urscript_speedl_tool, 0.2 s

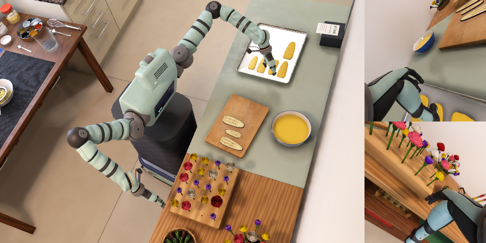R -424 1614 501, -4 100 3, 85 5 -52, 81, tips 13 -10 103, 18 89 104, 3 90 105. L 189 1607 1178, 0 100 1, -51 0 86, 36, tips 13 -6 94, 13 -72 95, 5 -37 62. Base. Camera 1672, -16 86 49, 98 18 0

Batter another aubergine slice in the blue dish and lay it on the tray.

speedl(in_tool([0.000, 0.000, 0.000, 0.00, 0.00, 0.00]), a=5) # right
rq_move(0) # right
set_thumb([0.000, 0.000, 0.000]) # right
set_index([0.000, 0.000, 0.000]) # right
set_middle([0.000, 0.000, 0.000]) # right
speedl(in_tool([0.215, -0.087, 0.001, 0.00, 0.00, 0.72]), a=5) # left
rq_move(142) # left
set_thumb([0.000, 0.000, 0.000]) # left
set_index([0.000, 0.000, 0.000]) # left
set_middle([0.000, 0.000, 0.000]) # left
set_base([0.000, 0.000, 0.00])
